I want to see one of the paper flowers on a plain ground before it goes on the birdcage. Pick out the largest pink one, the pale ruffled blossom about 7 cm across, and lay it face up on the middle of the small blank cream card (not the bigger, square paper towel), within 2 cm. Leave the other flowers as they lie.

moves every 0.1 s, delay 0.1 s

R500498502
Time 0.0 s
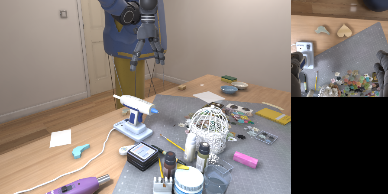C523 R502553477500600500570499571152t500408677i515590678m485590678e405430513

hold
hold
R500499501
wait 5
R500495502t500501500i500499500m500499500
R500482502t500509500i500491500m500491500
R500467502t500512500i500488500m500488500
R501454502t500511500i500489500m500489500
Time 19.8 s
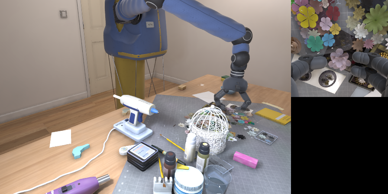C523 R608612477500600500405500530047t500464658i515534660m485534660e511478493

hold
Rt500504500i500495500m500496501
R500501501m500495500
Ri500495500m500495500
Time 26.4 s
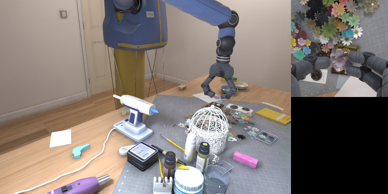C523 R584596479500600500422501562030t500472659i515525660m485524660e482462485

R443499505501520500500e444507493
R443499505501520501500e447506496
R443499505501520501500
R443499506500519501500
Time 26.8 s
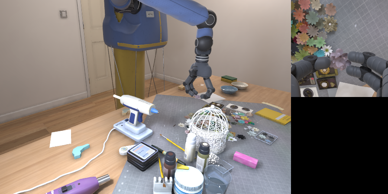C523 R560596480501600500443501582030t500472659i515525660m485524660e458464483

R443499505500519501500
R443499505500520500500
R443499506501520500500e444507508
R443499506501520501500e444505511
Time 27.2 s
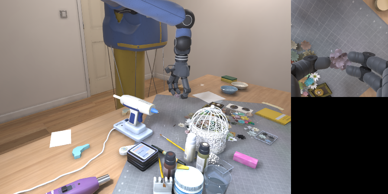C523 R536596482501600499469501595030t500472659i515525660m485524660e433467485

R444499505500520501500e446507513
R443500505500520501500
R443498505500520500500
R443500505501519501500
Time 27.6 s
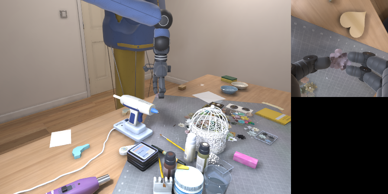C523 R512596483501600500498500600030t500472659i515525660m485524660e408471492

R444499502501519501500
R445499498500520501500
R444499493500519501500
R445498488500512500500
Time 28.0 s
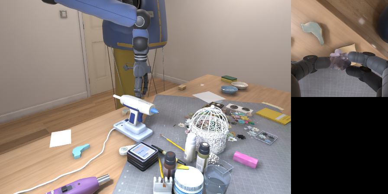C523 R488596483500600500527500596030t500472659i515525660m485524660e385477504

R446499483
R449499477
R453499471
R457499466
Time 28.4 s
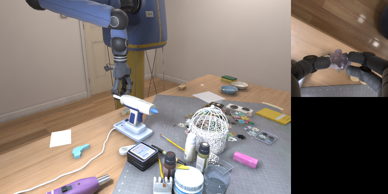C523 R466596474501600500533499594030t500472659i515525660m485524660e369482516

R460498462
R463498459
R466498456
R468498454
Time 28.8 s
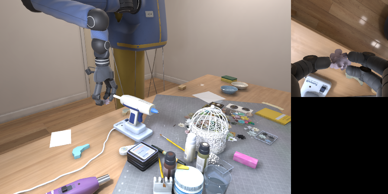C523 R449596457501600501533499594030t500472659i515525660m485524660e365483519

R469498453499500501500
R470498453
R470498453
R470498453
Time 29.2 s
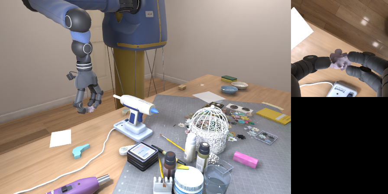C523 R436596437501600501533499594030t500472659i515525660m485524660e368482516

R471499453
R472502454
R473505456
R479509465
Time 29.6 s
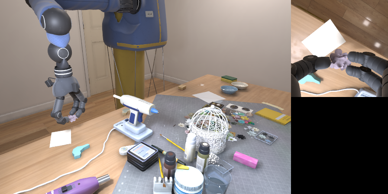C523 R423597417501600501533499594030t500472659i515525660m485524660e377481509

R485510476
R493506487
hold
R501498501
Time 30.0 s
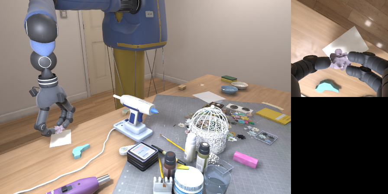C523 R417601408500600501533499594030t500472659i515525660m485524660e381482506

R501498502
hold
hold
R501498501
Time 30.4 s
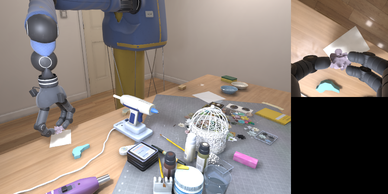C523 R418601408500600500533500594030t500472659i515525660m485524660e381482506

R501498501
hold
R501498502
hold
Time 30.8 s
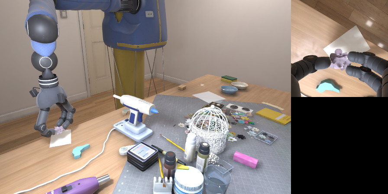C523 R418601408500600500533500594030t500472659i515525660m485524660e381482506

Re510490493
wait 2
R499505506
R498513511
R497517512
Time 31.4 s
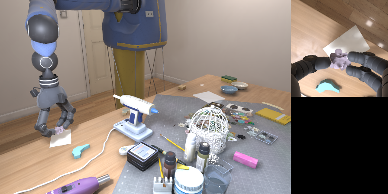C523 R418603409500600500533500594030t500472659i515525660m485524660e380482507

R497516509
R499513506
R499510504
R500507502
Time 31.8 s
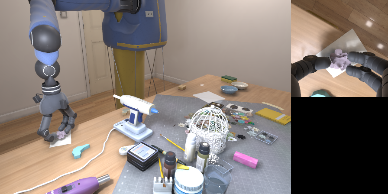C523 R417610412500600500533500594030t500472659i515525660m485524660e380484507

R500504502
R500501502
hold
hold
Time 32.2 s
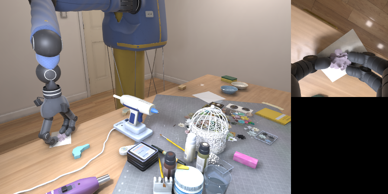C523 R417613412500600500533500594030t500472659i515525660m485524660e380484507

hold
hold
hold
R500497501
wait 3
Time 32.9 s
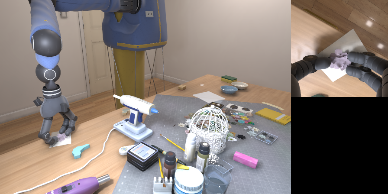C523 R417612412500600500533500594030t500472659i515525660m485524660e380484507

Ri500498499m500499499
Rt500499500i500503500m500504500
Rt500494501i500508501m500509501
Rt500492501i500510501m500511501
Ri500509501m500509501
Rt500496500i500505500m500505500
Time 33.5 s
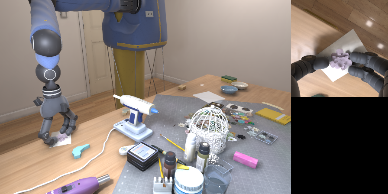C523 R417612412500600500533500594044t500466660i515532661m485532661e380484507

Ri500502500m500502500
hold
R500493502
R500484502
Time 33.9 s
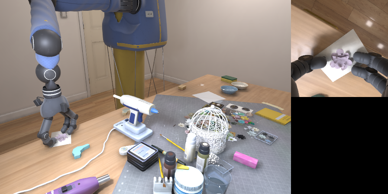C523 R417612412500600500533500594049t500464659i515535661m485535661e380484507

R500472502
R500463502
R501458501
R500458502
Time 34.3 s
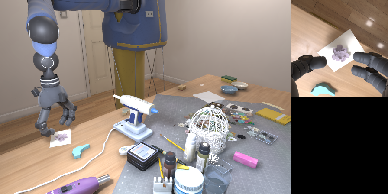C523 R417598412500600499533501594049t500463659i515535661m485535661e376482510

R500461501
R500467501
R501477501
hold
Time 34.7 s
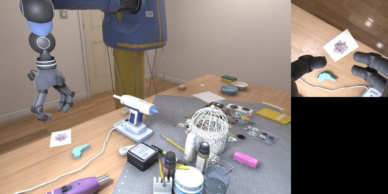C523 R417585412500600499533501594049t500463659i515535661m485535661e374481511

hold
hold
hold
R500497502
hold
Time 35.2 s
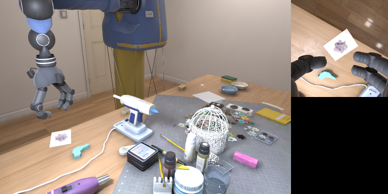C523 R417585412500600500533500594049t500463659i515535661m485535661e374480511

hold
hold
hold
hold
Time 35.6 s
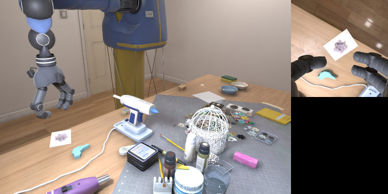C523 R417585412500600500533500594049t500463659i515535661m485535661e374480511

hold
hold
hold
hold
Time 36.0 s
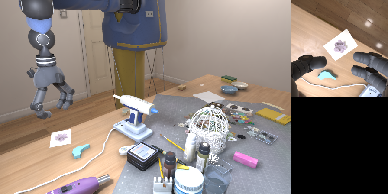C523 R417585412500600500533500594049t500463659i515535661m485535661e374480511

done
